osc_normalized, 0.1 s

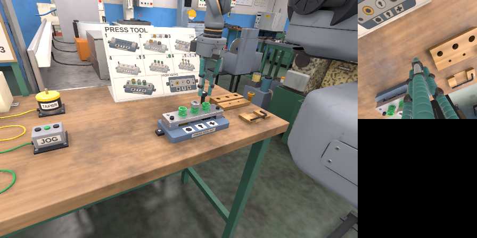R 603 -43 65, 1 0 -100, 29 -96 0, 28. Camera 49 396 335, 74 -45 -50, -48 -87 7

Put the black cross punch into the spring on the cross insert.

[-0.091, 0.060, 0.084, -0.005, -0.002, 0.103, 0.68]
